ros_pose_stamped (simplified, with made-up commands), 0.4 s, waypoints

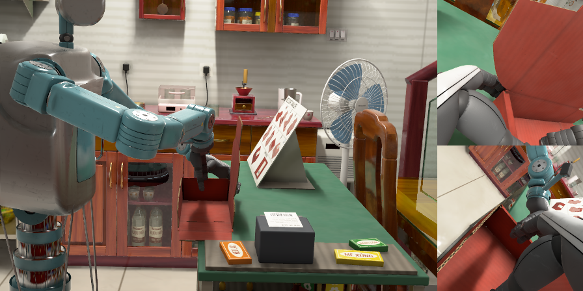R 460 12 86, 14 1 -99, -8 100 0, 96, tips 15 -12 123, 21 105 124, 4 108 125. L 505 99 60, 0 -95 -31, -96 -9 26, 88, tips 16 5 124, 22 -98 126, 4 -99 125. Base. Camera 565 -1669 510, -4 98 -19, 100 4 4
right_pose: {position: {x: 0.4600, y: 0.0117, z: 0.0859}, orientation: {x: -0.038, y: 0.997, z: 0.005, w: 0.071}}
right_gripper: {position: 0.0960}
right_thumb: {thumb_x: 0.0154, thumb_y: -0.0123, thumb_z: 0.1230}
right_index: {index_x: 0.0212, index_y: 0.1054, index_z: 0.1243}
right_middle: {middle_x: 0.0036, middle_y: 0.1082, middle_z: 0.1252}
left_pose: {position: {x: 0.5053, y: 0.0992, z: 0.0601}, orientation: {x: 0.645, y: -0.488, z: 0.356, w: 0.468}}
left_gripper: {position: 0.0881}
left_thumb: {thumb_x: 0.0158, thumb_y: 0.0049, thumb_z: 0.1241}
left_index: {index_x: 0.0216, index_y: -0.0979, index_z: 0.1255}
left_middle: {middle_x: 0.0038, middle_y: -0.0985, middle_z: 0.1250}
base: {forward: 0.0000, left: 0.0000, turn_left: 0.000}

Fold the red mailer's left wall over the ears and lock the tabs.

right_pose: {position: {x: 0.4833, y: 0.0228, z: 0.0253}, orientation: {x: -0.038, y: 0.995, z: 0.005, w: 0.088}}
right_thumb: {thumb_x: 0.0157, thumb_y: -0.0127, thumb_z: 0.1232}
right_index: {index_x: 0.0212, index_y: 0.1053, index_z: 0.1246}
right_middle: {middle_x: 0.0041, middle_y: 0.1070, middle_z: 0.1255}
left_pose: {position: {x: 0.5066, y: 0.1012, z: 0.0580}, orientation: {x: 0.647, y: -0.485, z: 0.347, w: 0.476}}
left_gripper: {position: 0.0864}
left_thumb: {thumb_x: 0.0050, thumb_y: 0.0033, thumb_z: 0.1232}
left_index: {index_x: 0.0215, index_y: -0.0978, index_z: 0.1255}
left_middle: {middle_x: 0.0037, middle_y: -0.0987, middle_z: 0.1250}
base: {forward: 0.0002, left: -0.0004, turn_left: 0.000}
